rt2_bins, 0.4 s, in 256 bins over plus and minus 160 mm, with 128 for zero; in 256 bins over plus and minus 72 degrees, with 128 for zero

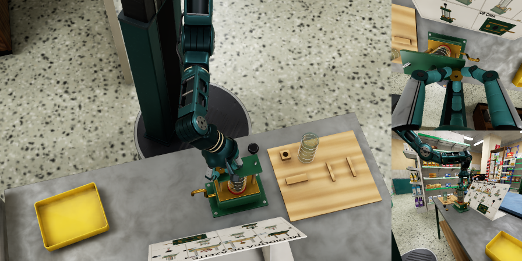R 330 -440 225, 1 0 -100, -95 -33 -1, 21, tips 0 -20 150, 16 9 151, -16 9 151. Base. Camera 599 -1050 1668, -23 42 -88, 90 42 -4

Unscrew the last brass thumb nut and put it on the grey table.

0 128 128 128 127 128 87 216 128 119 132 140 135 135 117 135 135 128 128 128
